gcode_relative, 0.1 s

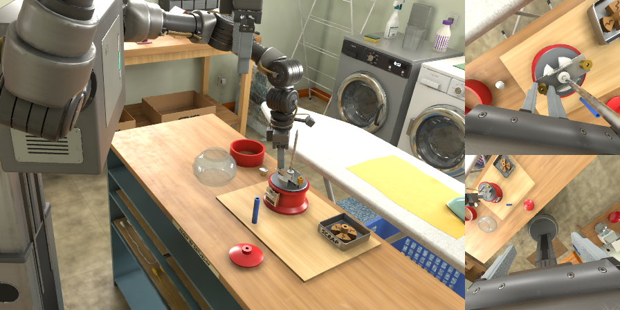R 379 -77 579, 0 0 -100, 0 -100 0, 110. L 584 310 133, 12 -3 -99, -24 -97 0, 20. Base. Camera 283 -896 828, 11 87 -49, 99 -7 8

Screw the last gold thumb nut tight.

T2 G91 G1 X0.0 Y-0.1 Z-1.3 A0.0 B0.0 C0.0 S9.9
